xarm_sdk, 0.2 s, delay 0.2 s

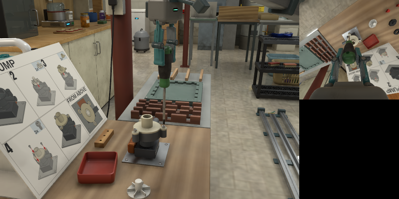R 782 380 268, 0 0 -100, 44 90 0, 32. Base. Camera 678 1035 407, 20 -92 -35, -98 -21 0
arm.set_servo_cartesian([782.4, 380.4, 267.7, -179.9, 0.0, 153.9])
arm.set_gripper_position(284)
base.move(0.0, 0.0, 0.0)

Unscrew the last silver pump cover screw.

arm.set_servo_cartesian([781.9, 381.8, 265.4, -179.9, 0.0, 97.0])
arm.set_gripper_position(1)
base.move(0.0, -0.2, 0.0)
